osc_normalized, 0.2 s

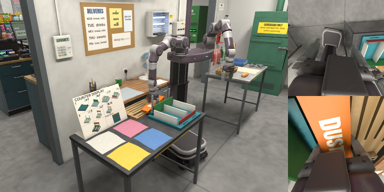R 82 -518 46, -8 12 -99, -93 -36 3, 79. L 458 -26 293, 0 0 -100, 0 -100 0, 94. Base. Camera 1468 -1558 832, -77 52 -37, 56 83 -1

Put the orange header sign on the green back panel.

[-0.001, -0.002, 0.126, 0.000, 0.000, 0.000, -0.47, 0.000, 0.000, 0.000, 0.000, 0.000, 0.000, -1.00, 0.000, 0.000, 0.000]
